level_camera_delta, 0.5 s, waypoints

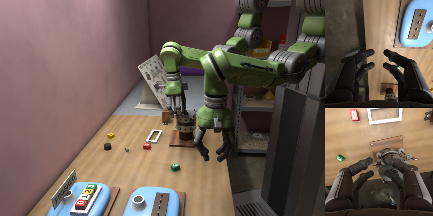R 52 413 968, 10 99 -3, 31 0 95, 26, tips 18 -21 146, 18 21 147, -18 21 146, -18 -21 146. L 131 387 604, 0 100 0, -99 0 13, 20, tips 18 18 147, 18 -18 147, -18 -18 147, -18 18 147. Base. Camera 563, -1 37 93, 100 4 0

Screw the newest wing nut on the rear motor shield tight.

R499500508500363499493t500504500i500495500m500496500r500505500 L500500500500500500499t500500500i500500500m500500500r500500500 B500500500
